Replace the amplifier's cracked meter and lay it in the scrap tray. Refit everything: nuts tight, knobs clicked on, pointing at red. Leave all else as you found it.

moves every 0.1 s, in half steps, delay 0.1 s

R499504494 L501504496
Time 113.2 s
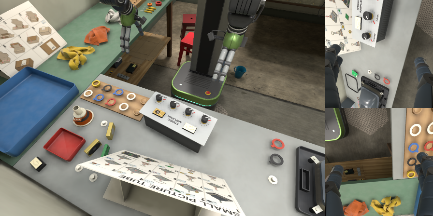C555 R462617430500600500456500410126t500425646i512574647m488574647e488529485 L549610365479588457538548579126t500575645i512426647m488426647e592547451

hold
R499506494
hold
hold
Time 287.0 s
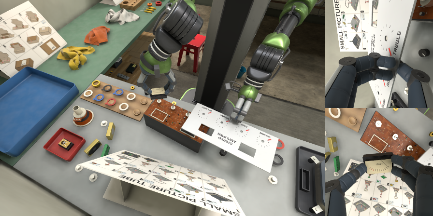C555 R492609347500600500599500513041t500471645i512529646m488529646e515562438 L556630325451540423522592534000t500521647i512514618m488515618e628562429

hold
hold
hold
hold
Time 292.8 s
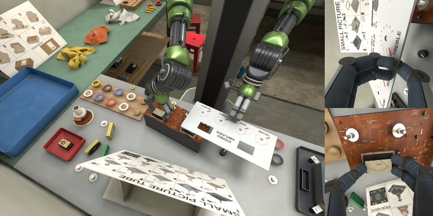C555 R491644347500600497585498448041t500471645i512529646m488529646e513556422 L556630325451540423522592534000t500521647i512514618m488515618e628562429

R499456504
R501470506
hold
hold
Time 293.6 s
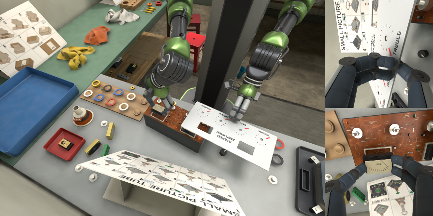C555 R491639347500600497585498448041t500471645i512529646m488529646e514557424 L556630325451540423522592534000t500521647i512514618m488515618e628562429

R499536502497500500500
R499528504
R499522504
hold
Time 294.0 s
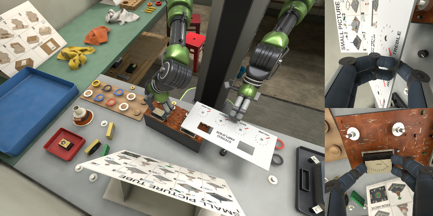C555 R491644347500600497585498448041t500471645i512529646m488529646e513556422 L556630325451540423522592534000t500521647i512514618m488515618e628562429

hold
R499502504
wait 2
R499502504500502500500t500506499i500495499m500494499
Rt500499500i500499500m500499500
Rt500499500i500502500m500501500
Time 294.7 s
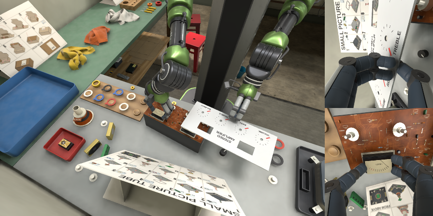C555 R491645347500600496585498447042t500470645i512529646m488529646e513555421 L556630325451540423522592534000t500521647i512514618m488515618e628562429

R499500504500500500500t500498500i500503500m500503500
R499482504t500497500i500504500m500504500
R496462505t500492500i500508500m500508500
R479440502t500488500i500511500m500511500
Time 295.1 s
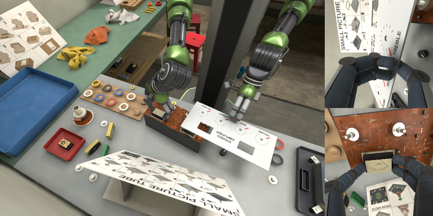C555 R491642347500600496585498447051t500466645i512534646m488534646e513556423 L556630325451540423522592534000t500521647i512514618m488515618e628562429

R454434501 L495498506
R421450496503500500500 L484498515
R393476493 L465496524
R374496491 L440496540
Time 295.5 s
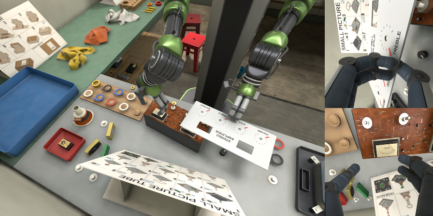C555 R480633346500600497585498447069t500456645i512542646m488542646e510556423 L554630327451540423521592534000t500521647i512514618m488515618e629562428

R369502492503500500500 L419494552501500498500
R373502493 L402492564
R385500494503500502500 L393490570
R408500496 L388490574501500498500
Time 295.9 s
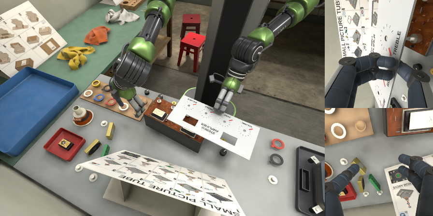C555 R459634344501600499585499447069t500456645i512542646m488542646e500549415 L539629336452541423522591535000t500521647i512514618m488515618e631564420

R433498500 L388490574
R462498504 L396492570
L406492562
R496498505 L426494550
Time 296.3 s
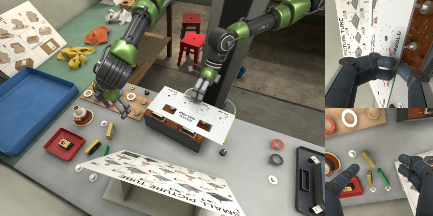C555 R450634343500600500585500447069t500456645i512542646m488542646e495545411 L521627347452542423523591535000t500521647i512514618m488515618e623566411

L445496537503500500500
L470498523
L486500512
hold
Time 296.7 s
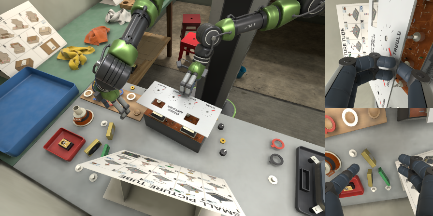C555 R449634343500600500585500447069t500456645i512542646m488542646e495545410 L514627351453543423523590537000t500521647i512514618m488515618e618566409

hold
hold
L499520502504500498500
L499540502509500494500
L498556499513500492500
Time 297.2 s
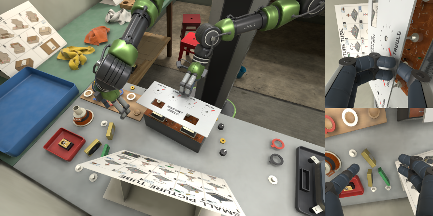C555 R450634343500600500585500447069t500456645i512542646m488542646e495545410 L514629351453545424524589539000t500521647i512514618m488515618e617566408

L497558500512500491500
L499550502509500494500
L499540504
hold
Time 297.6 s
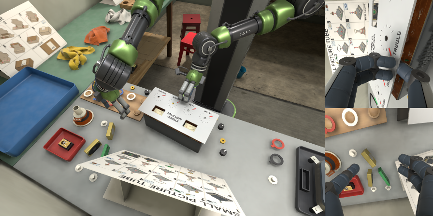C555 R449634343500600500585500447069t500456645i512542646m488542646e495545410 L514638351455552427527586544000t500521647i512514618m488515618e613567407

L502512504
hold
hold
hold
L498502503
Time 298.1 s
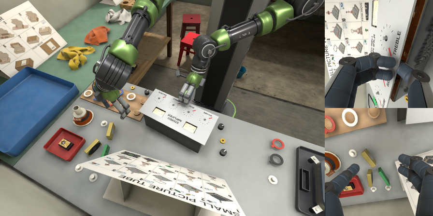C555 R450634343500600500585500447069t500456645i512542646m488542646e495545410 L514640351455552427527585544000t500521647i512514618m488515618e612567407

hold
L498506503
L499506504
L499508504
L499508504
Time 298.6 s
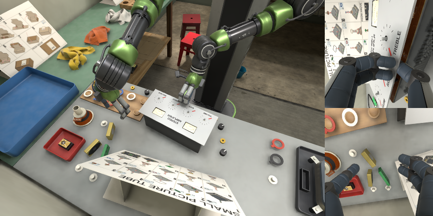C555 R450634343500600500585500447069t500456645i512542646m488542646e495545410 L514641351455552427527585544000t500521647i512514618m488515618e612567407

hold
hold
hold
Lt500501500i500495510m500495510
